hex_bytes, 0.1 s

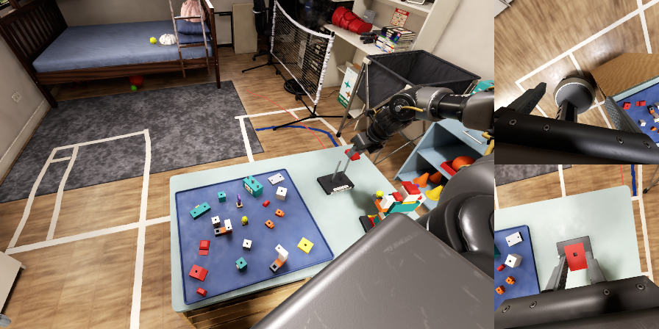R 405 585 631, -11 94 33, 95 0 31, 33. L -460 479 30, 1 100 0, 46 -1 89, 110. Base. Camera 779, 0 72 70, 100 0 0

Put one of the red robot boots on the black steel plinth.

7E88078367EF7FC808FD9800800800800800800000800800800
